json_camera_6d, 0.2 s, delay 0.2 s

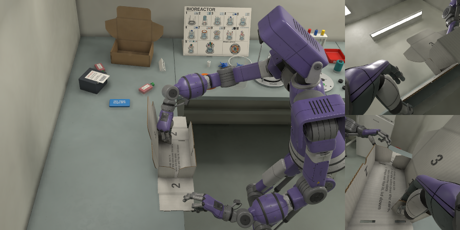R -21 110 1804, 7 74 67, -37 64 -68, 0, tips 14 39 124, 19 51 125, 7 50 124, -10 43 55. L 74 369 1564, -87 21 45, 45 73 52, 61, tips 15 -9 125, 24 -85 126, 6 -85 125, -10 -40 66. Base. Camera 2137, 4 -74 -67
{"right": {"position": [-0.021, 0.110, 1.804], "rotation": [0.928, 0.200, -0.315, -0.367, 0.639, -0.676], "gripper": 0.000, "thumb": [0.014, 0.039, 0.124], "index": [0.019, 0.051, 0.125], "middle": [0.007, 0.050, 0.124], "ring": [-0.010, 0.043, 0.055]}, "left": {"position": [0.074, 0.369, 1.564], "rotation": [0.217, -0.650, 0.729, 0.446, 0.730, 0.518], "gripper": 0.061, "thumb": [0.015, -0.009, 0.125], "index": [0.024, -0.085, 0.126], "middle": [0.006, -0.085, 0.125], "ring": [-0.010, -0.040, 0.066]}, "base": [0.000, 0.000, 0.000]}

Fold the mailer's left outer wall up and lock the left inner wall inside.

{"right": {"position": [-0.021, 0.118, 1.816], "rotation": [0.924, 0.185, -0.336, -0.371, 0.651, -0.662], "gripper": 0.000, "thumb": [0.020, 0.070, 0.108], "index": [0.020, 0.036, 0.118], "middle": [0.004, 0.037, 0.117], "ring": [-0.010, 0.043, 0.055]}, "left": {"position": [0.063, 0.325, 1.533], "rotation": [0.221, -0.646, 0.731, 0.480, 0.724, 0.495], "gripper": 0.062, "thumb": [0.015, -0.009, 0.125], "index": [0.024, -0.085, 0.126], "middle": [0.006, -0.086, 0.125], "ring": [-0.010, -0.040, 0.066]}, "base": [0.000, 0.000, 0.000]}
